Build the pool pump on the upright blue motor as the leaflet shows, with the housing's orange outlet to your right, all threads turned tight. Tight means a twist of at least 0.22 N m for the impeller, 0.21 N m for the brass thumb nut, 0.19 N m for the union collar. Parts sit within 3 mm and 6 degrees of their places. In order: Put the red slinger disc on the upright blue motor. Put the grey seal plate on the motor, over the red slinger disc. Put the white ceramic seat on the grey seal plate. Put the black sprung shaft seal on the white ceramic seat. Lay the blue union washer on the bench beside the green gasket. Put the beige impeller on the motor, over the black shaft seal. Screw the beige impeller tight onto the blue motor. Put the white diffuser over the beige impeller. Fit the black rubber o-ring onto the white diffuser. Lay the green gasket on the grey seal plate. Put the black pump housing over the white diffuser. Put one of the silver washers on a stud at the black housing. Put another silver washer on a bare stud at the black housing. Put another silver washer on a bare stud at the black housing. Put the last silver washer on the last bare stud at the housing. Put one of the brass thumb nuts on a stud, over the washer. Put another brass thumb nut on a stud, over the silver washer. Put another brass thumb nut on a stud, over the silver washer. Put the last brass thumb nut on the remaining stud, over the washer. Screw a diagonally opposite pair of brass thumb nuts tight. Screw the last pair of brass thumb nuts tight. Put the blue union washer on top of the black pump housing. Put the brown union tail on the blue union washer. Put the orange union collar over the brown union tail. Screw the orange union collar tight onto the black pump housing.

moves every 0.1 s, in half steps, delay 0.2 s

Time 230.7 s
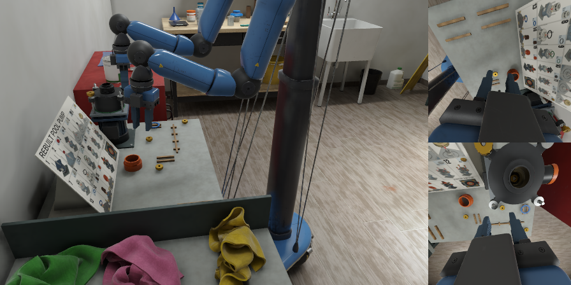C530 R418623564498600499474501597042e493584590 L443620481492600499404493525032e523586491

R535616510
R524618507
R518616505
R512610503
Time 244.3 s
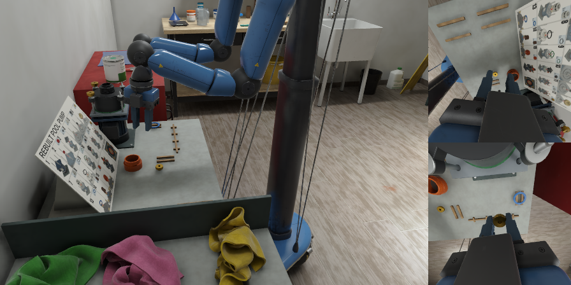C530 R424629574500600500474500597028e502587594 L443620481492600499404493525032e523586491

R433430439498500504500
R437442443496500506500
R456470460498500502500
R477496477500500498500
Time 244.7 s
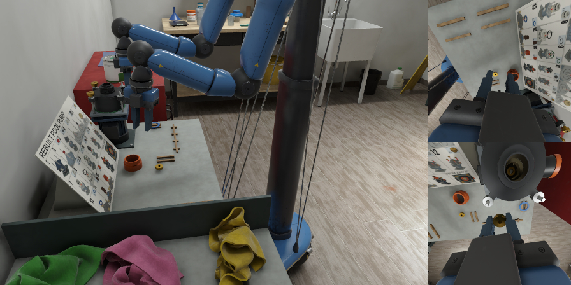C530 R411616562498600499474500597028e484580587 L443620481492600499404493525032e523586491

R489506491502500496500
R494504496
R496502496
hold
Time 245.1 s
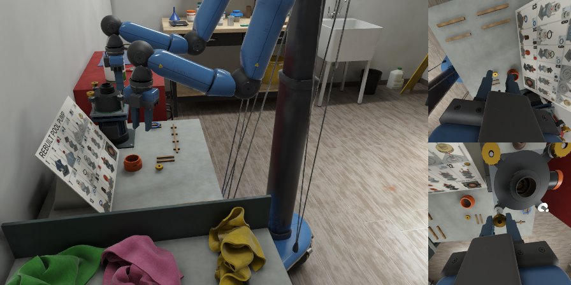C530 R407616559501600500474500597028e480577584 L443620481492600499404493525032e523586491

R500500498
R498500498
hold
hold
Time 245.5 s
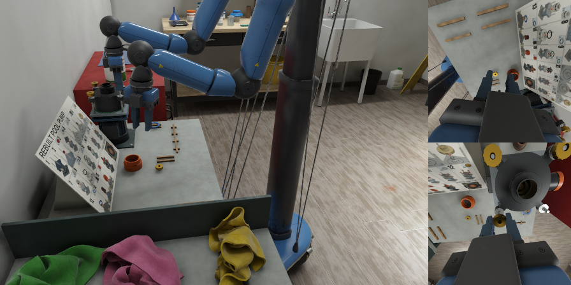C530 R406617558501600500474500597028e479577584 L443620481492600499404493525032e523586491

hold
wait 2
R502508500
R502516500
R502512500
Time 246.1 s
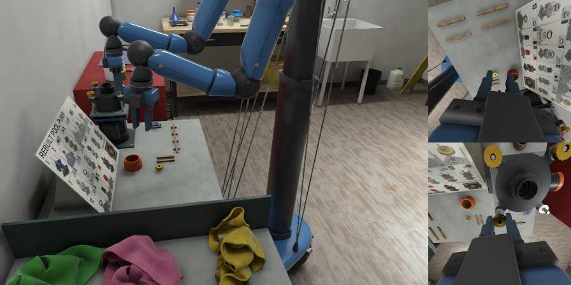C530 R406618558501600500474500597028e479577584 L443620481492600499404493525032e523586491

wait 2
R500498500
R500500500
R500510500
R500518500
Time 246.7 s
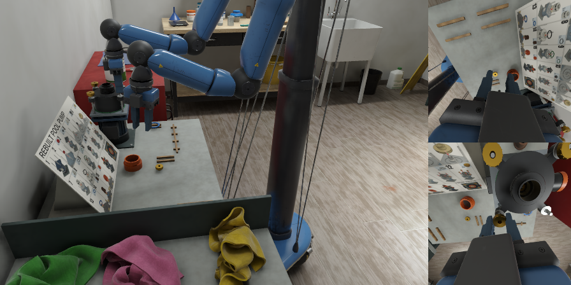C530 R406619558501600500474500597028e480578584 L443620481492600499404493525032e523586491

R500512500
hold
hold
R502502500500500500514
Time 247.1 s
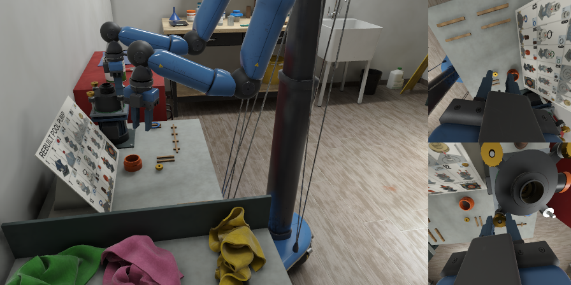C530 R406622558501600500474500597028e480578584 L443620481492600499404493525032e523586491

hold
hold
hold
hold
R500498500
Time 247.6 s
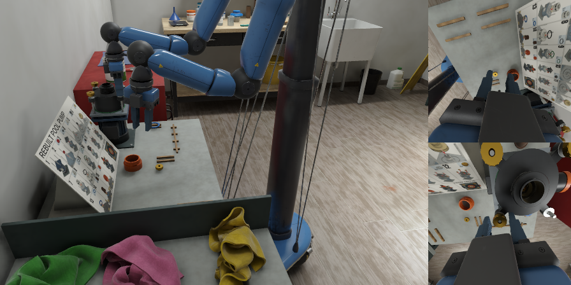C530 R407622558501600500474500597042e480578584 L443620481492600499404493525032e523586491

R500482498498502502500
R500456498498502506500
R511446485497500510500
R534454460495502512500
R551488441497504510500
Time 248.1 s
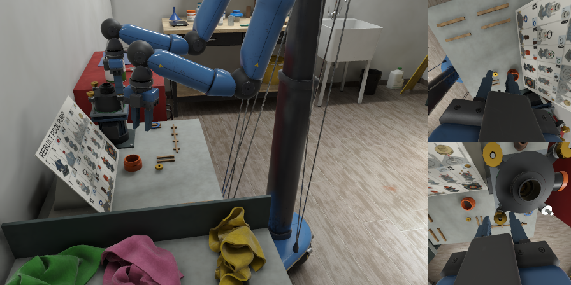C530 R407616557497600499475500597042e481578584 L443620481492600499404493525032e523586491

R559538437502504502500
R561572437504502500500
R555584439500502504500
R553584441496504508500
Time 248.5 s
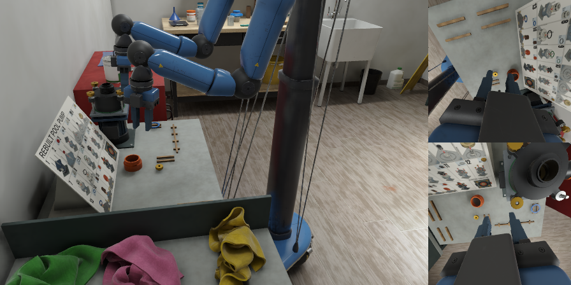C530 R418618545492600498478500597042e491582582 L443620481492600499404493525032e523586491

R553584441496504508500
R553586441498502508500
R553586441497502510500
R553586441497504510500
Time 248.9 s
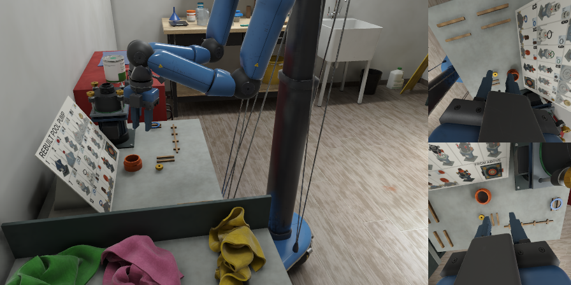C530 R430637532487599498480499598042e501585582 L443620481492600499404493525032e523586491

R551588441496504508500
R545586446496502508500
R542584452496502508500
R532574464498502506500
